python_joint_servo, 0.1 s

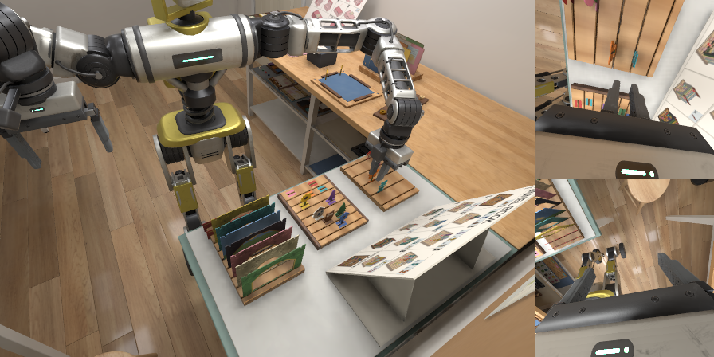R joints -6 119 29 126 -54 89 -135, 298 -286 340, 0 0 -100, 0 -100 0, 110. L joints 86 78 -98 102 87 -79 -58, 395 407 113, -1 0 -100, 99 13 -1, 18. Torso joints 437. Base. Camera 795 -110 700, -62 27 -73, 38 92 2
right.servo_j([-0.105, 2.071, 0.512, 2.204, -0.947, 1.559, -2.354])
right.gripper.move(0.110)
left.servo_j([1.494, 1.354, -1.709, 1.783, 1.515, -1.372, -1.006])
left.gripper.move(0.018)
torso.move(0.437)
base.move(0.000, 0.000, 0.000)

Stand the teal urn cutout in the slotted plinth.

left.servo_j([1.463, 1.366, -1.705, 1.675, 1.525, -1.342, -1.126])
